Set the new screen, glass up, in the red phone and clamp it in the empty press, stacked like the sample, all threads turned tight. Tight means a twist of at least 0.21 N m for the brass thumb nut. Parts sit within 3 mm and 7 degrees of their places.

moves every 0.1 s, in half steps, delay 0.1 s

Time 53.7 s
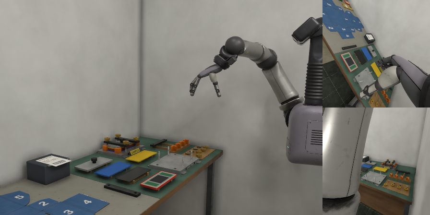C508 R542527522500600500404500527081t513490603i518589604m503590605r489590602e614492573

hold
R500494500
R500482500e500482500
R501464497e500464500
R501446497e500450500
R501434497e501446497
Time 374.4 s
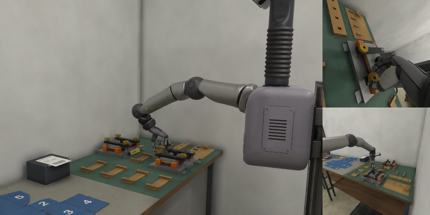C508 R501596572498600500600502499034t506515604i520561605m505561605r492534555e538521536

R548498485t509533491e516462506
R542500477t509536491
R533500470
R522500471t504542490
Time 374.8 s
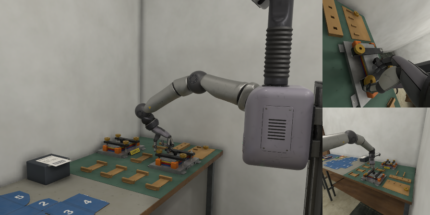C508 R504596570498600500600502499044t512504605i520561605m505561605r492534555e539516536

R510500474
R501500478t498544489
R494500487t497543488
R496500500t496541488
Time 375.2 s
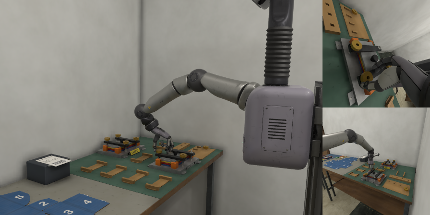C508 R503596567498600500600502498042t520507605i520561605m505561605r492534555e538515535

R500498511t495537488
R505498515t494534488
R510498513t493531489
hold
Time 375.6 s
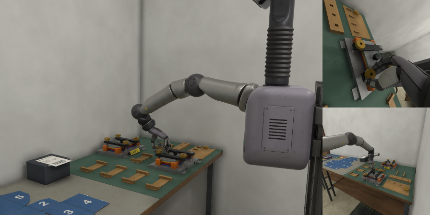C508 R500596569499600500600501499029t514519604i520561605m505561605r492534555e536521533

Rt497527490
Rt499526491
Rt500525492
Rt500524492
Rt500523493
Rt500523493
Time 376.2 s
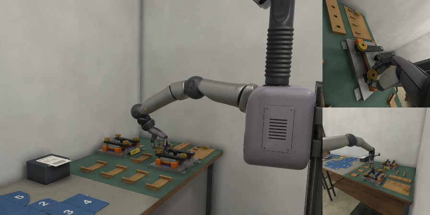C508 R500596570499600500600501498029t510519604i520561605m505561605r492534555e536522533

Rt501522494
Rt501521494i500501500m500501500
R515490495t501515496i500506500m500506500
R517480499501498497500t501514497
R527468512501490497500t501513497
R542458530502478499500t500513497
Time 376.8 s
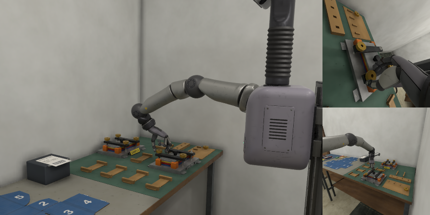C508 R501595570500600500600500500039t510515605i520566605m505566605r492534555e536520534

R566460556500458500500t501514497
R585474583500440500500t502501500
R595490600500426500500t502488502
R601496609499420498500t501486502e588444540
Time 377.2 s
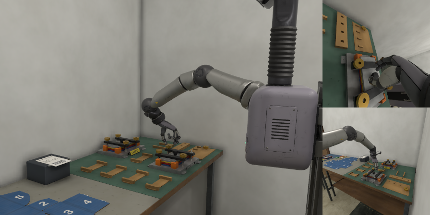C508 R514590583499600501595500530031t512523604i520567605m505567605r492534555e547509540

R606502611500418500500t501489501e594452539
R610506611502418499500
R610512609502418499500t500497500
R607520608502418499500
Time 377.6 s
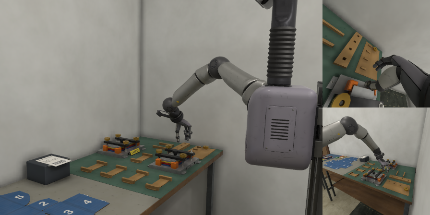C508 R530590600499600500575500566041t513513605i520567605m505567605r492534555e559503545

R607526608500418500500
R604534607500418500500
R603538603502422499500
R596540598502428499500
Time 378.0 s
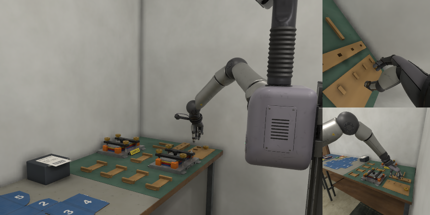C508 R548595618499600499535501594042t513512604i520567605m505567605r492534555e577503551

R580534581502442499500
R557526560502456499500
R533514536504474498500
hold
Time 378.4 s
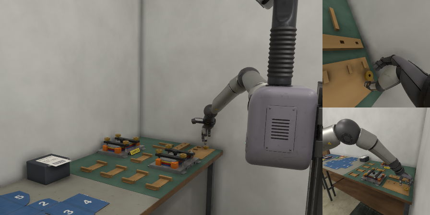C508 R560601632500600499502501600042t513512604i520567605m505567605r492534555e591512555

hold
R502498499
hold
hold
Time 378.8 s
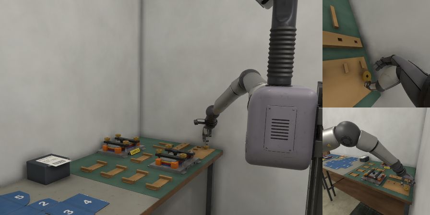C508 R562602633500600501499500600042t513512604i520567605m505567605r492534555e593515556

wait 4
R497498497
hold
hold
hold
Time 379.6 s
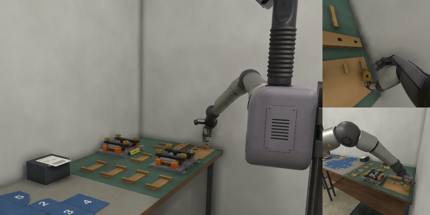C508 R561602633500600501500499600042t513512604i520567605m505567605r492534555e593515556

R499506498
R499516498498500501500
R499528498
R498536496
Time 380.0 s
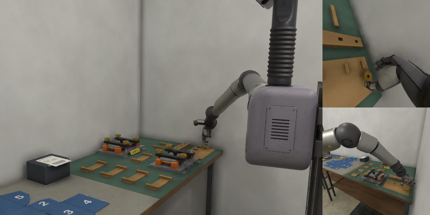C508 R561604633500600500499500600042t513512604i520567605m505567605r492534555e593516556

R499532498
R499522498501500502500
R499510498
hold
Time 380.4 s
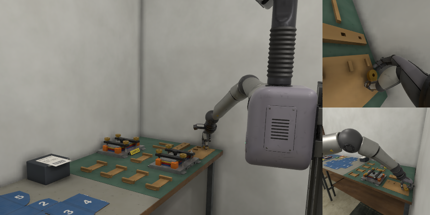C508 R561609633499600500499500600042t513512604i520567605m505567605r492534555e593521557

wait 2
Rt500505500i500495500m500495500
hold
Rt500505500i500495500m500495500
Rt500504500i500495500m500495500
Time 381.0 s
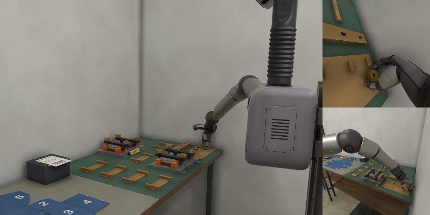C508 R561609633499600500499500600036t513515605i520563605m505563605r492534555e593521557

Rt500504500i500495500m500495500
Rt500504500i500495500m500495500
Rt500504500i500495500m500495500
Rt500499500i500495500m500498500
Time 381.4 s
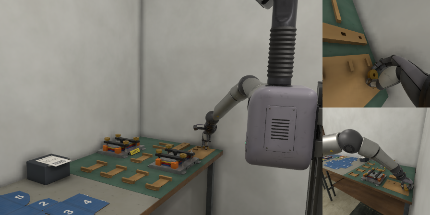C508 R561609633499600500499500600026t513519605i520557605m505558605r492534555e593521557

Rt500499500i500495500m500501500
Rt500503500i500499500m500499500
Rt501510498i500499499m500496499r500500499
Rt501514497i499497499m500494498r500500497
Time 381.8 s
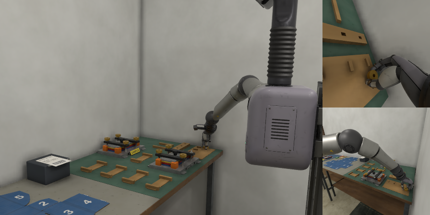C508 R561609633499600500499500600024t513519605i520554606m505557605r492534555e593521557

Rt501510498
Rt500510498
Ri500495499r500500498
Rt500511497r500500498
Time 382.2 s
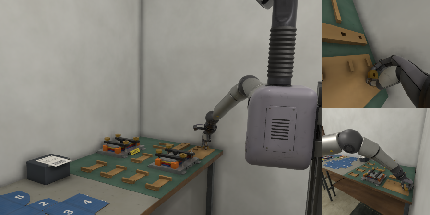C508 R561609633499600500499500600022t513521605i519554605m505556605r492534553e593521557

Rm500494498r500500498
Ri499496498r500500498
R500496496t501512497i499495498r500500498
R499488494r500500498
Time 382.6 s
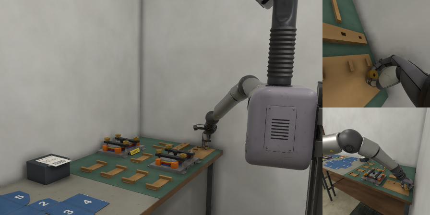C508 R561609633499600500499500600021t513521604i520554605m505556605r492534550e593521557

R495476489500496500500r500501498
R485460467500492500500m500493498
R474448441502484499500t501513497e478416481
R461440408502478499500r500501499e459386466
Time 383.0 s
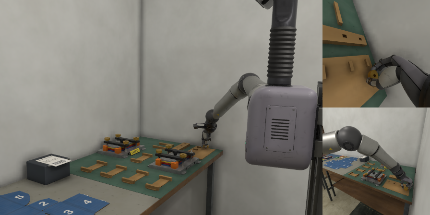C508 R560605630499600500497500600021t513521604i520553605m505556606r492535548e592513555

R454440381500472500500t500513497m499491497e458382455
R449448361497468499500m499491496e475392450
R445456352497464499500e491410449
R443464348498462501500m500490496e494426452
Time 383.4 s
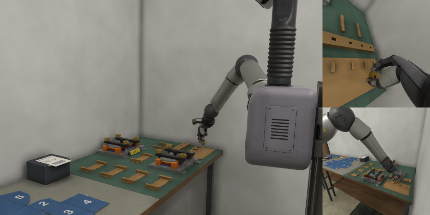C508 R551596611500600500480499598019t514523604i520551604m505557606r492536547e587494548

R440472349500462500500e486436454
R440480354500464500500e480448459
R442488364500466500500e472460466
R455496393498472501500e479476477
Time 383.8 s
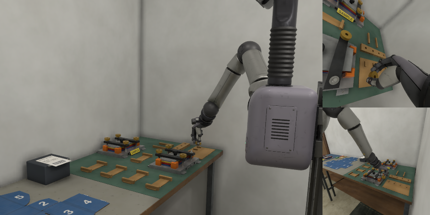C508 R542591586500600501460499591019t514522604i520551604m505557606r492536547e584485540

R469500424498480501500
R482500460
hold
R497498493500498500500
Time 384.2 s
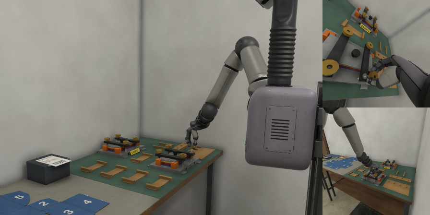C508 R536591574499600500450500586019t514522604i520551604m505557606r492536547e583483539

hold
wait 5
R500500500
Rt499513496i500499500m500490496
hold
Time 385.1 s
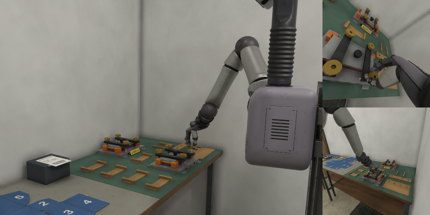C508 R536591574499600500449500586019t514522604i520551604m505557606r492536547e583483539

hold
R501498497
hold
hold
R497502497
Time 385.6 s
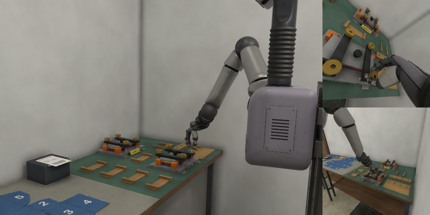C508 R536592574499600500449500586019t513523604i520552605m505557606r492536547e583483539

R491508495
R489514496
R492516497
R495516498
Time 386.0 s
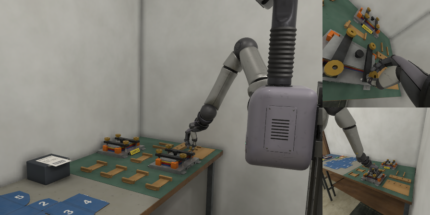C508 R535594574500600500449500586019t513523604i520551605m505557606r492536547e582485540

R497514497t498512497
hold
hold
hold
R500502500500524500500
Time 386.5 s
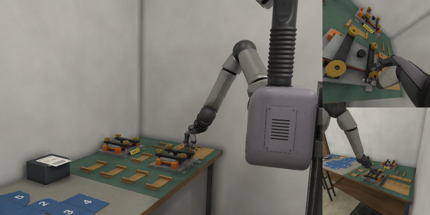C508 R534595574499600500449500586019t513522604i520551605m505556605r492536547e581486542

R501502502500550500500
R500502504499584498500e413492471
R501502506499608498500
R503502507500624500500e403510469
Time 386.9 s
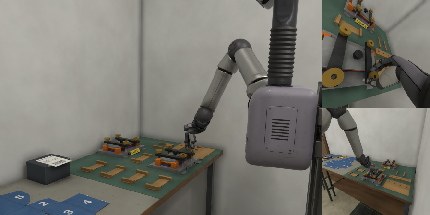C508 R534595574500600500478500598019t513522604i520551604m505556605r492536547e569485538

R505502507500630500500e426524487
R507502506500632500500t499514496i499497499m500492497
R508502503499630498500
R509502500497614499500
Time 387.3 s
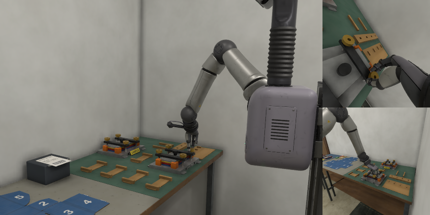C508 R535595576499600501550500586019t512521605i519550604m505556605r492536547e559490537

R507502497497590499500
R505502496498556501500
R505502496500528500500
hold
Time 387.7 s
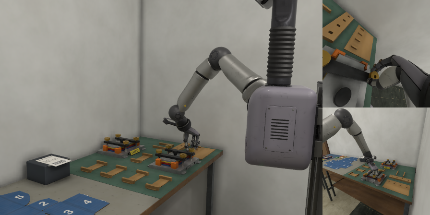C508 R535595576500600500584500554019t511521604i519550604m506556605r492536547e558494539

hold
Rt502514497m499491497
hold
R508500494t501507499i500499500m500495499
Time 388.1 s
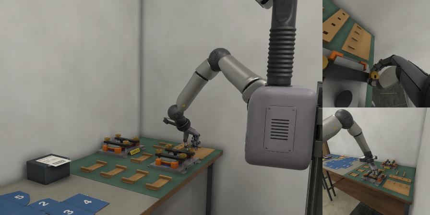C508 R535595576500600500586500551019t512521604i519550604m506556605r492536547e558494540

R519498494t499500500i500499500m501500500
R522498499t498498500i500501500m500502500
R516498511499494498500t498498499i500503500m500503500
R509500520500490500500t497500499i500504500m500504500
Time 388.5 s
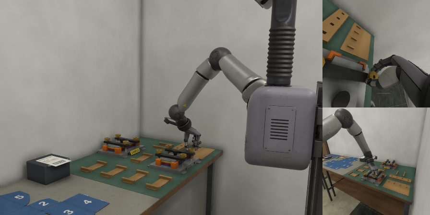C508 R537595576500600500586500551024t514517605i519550604m506556605r492536547e559494540

R507500525500488500500
R513500525502488499500i500502500m500501500
R524500520502488499500t499507499
R531498510502486499500t499509499
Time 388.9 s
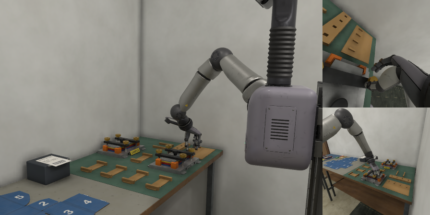C508 R538595580500600500583500556034t512511605i519554604m506560605r492536547e560494541

R536498497500486500500t497510499
R535498485499486498500t495510499
R529500472499486498500t491509499
R517500464499486498500
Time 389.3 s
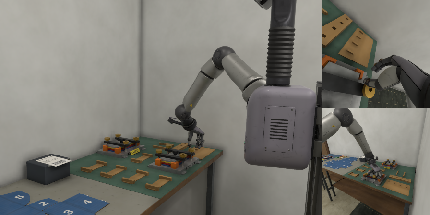C508 R543595581500600500578500562023t518522604i519555604m506560605r492536547e563491540

R500500461500486500500t490498500
R488500468500486500500t493494500
R480500478500486500500t498494501i500502500r500500501
R475498493500486500500t503495501i500504500r500499503
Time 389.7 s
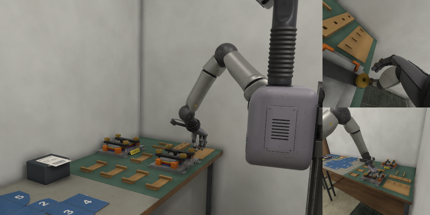C508 R543596576500600500574500568022t508523603i519555604m506560605r492536547e563490539

R473498503500486500500t505496501
R473498512500486500500t506497500
R470498520500488500500t507498501
R475498527500488500500t509500501
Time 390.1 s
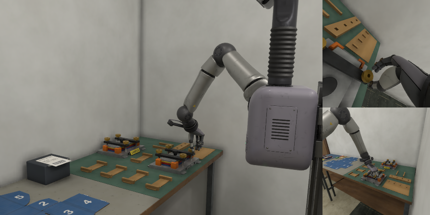C508 R539596576500600500567500574032t506515604i519558604m506560605r492535550e561490538

R483500531500488500500t511504501
R499500531500488500500t509507500
R514500527501488502500t505509499
R523498518501488502500t502508499
